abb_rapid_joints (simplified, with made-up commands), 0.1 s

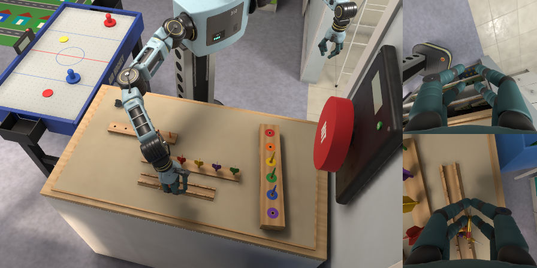R joints 61 71 -56 62 -87 76 -133, 539 -535 83, 30 18 -94, 50 -87 0, 0, tips 19 -5 131, 19 8 130, -19 10 131, -19 -11 131. L joints 114 90 -112 112 92 -92 -140, 392 419 123, 0 -3 -100, 95 32 -1, 16, tips 19 16 131, 19 -16 131, -19 -16 131, -19 16 131. Torso joints 644. Base. Camera 1007 -784 1142, -47 35 -81, 60 80 0
T_ROB_R: MoveAbsJ [61.2,70.6,-56.4,62.0,-87.1,75.5,-133.1], v10, fine, tool0;
T_ROB_R: g_MoveTo 0.0;
T_ROB_R: Set_thumb [18.8,-5.1,130.7];
T_ROB_R: Set_index [18.6,8.1,130.3];
T_ROB_R: Set_middle [-18.6,10.1,131.4];
T_ROB_R: Set_ring [-18.6,-10.8,131.5];
T_ROB_L: MoveAbsJ [114.4,90.3,-112.3,111.9,92.1,-91.5,-139.6], v10, fine, tool0;
T_ROB_L: g_MoveTo 16.2;
T_ROB_L: Set_thumb [18.5,16.1,130.9];
T_ROB_L: Set_index [18.6,-16.3,131.1];
T_ROB_L: Set_middle [-18.6,-16.1,130.7];
T_ROB_L: Set_ring [-18.6,15.7,131.1];
Set_torso [643.7];
Set_base [0.0,0.0,0.0];

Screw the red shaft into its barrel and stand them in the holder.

T_ROB_R: MoveAbsJ [61.2,70.5,-56.4,61.8,-87.1,75.6,-133.2], v500, fine, tool0;
T_ROB_R: Set_thumb [18.8,-2.1,130.0];
T_ROB_R: Set_index [18.6,4.8,128.8];
T_ROB_R: Set_middle [-18.6,3.7,129.1];
T_ROB_R: Set_ring [-18.6,-4.3,129.5];
T_ROB_L: MoveAbsJ [114.4,90.2,-112.3,111.9,92.1,-91.5,-139.5], v300, fine, tool0;
T_ROB_L: g_MoveTo 16.1;
T_ROB_L: Set_thumb [18.5,16.6,131.0];
T_ROB_L: Set_index [18.6,-16.1,131.1];
T_ROB_L: Set_middle [-18.6,-15.6,130.6];
T_ROB_L: Set_ring [-18.6,15.6,131.2];
Set_base [-5.9,-5.5,-5.8];
